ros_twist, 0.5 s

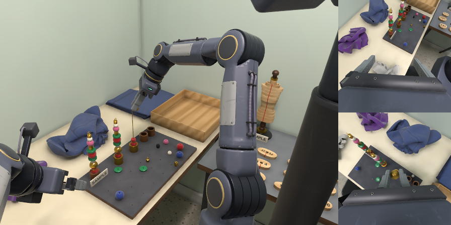R 488 -468 1004, 43 25 -86, 50 -87 0, 25. L 441 -32 1028, 18 -63 -76, -96 -27 0, 110. Camera 35 284 1489, 33 -80 -51, -91 -40 3

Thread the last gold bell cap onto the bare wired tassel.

right_twist: {linear: {x: 0.017, y: 0.009, z: -0.017}, angular: {x: -0.01, y: -0.01, z: 0.00}}
right_gripper: {position: 0.020}
left_twist: {linear: {x: 0.000, y: 0.000, z: 0.000}, angular: {x: 0.00, y: 0.00, z: 0.00}}
left_gripper: {position: 0.110}
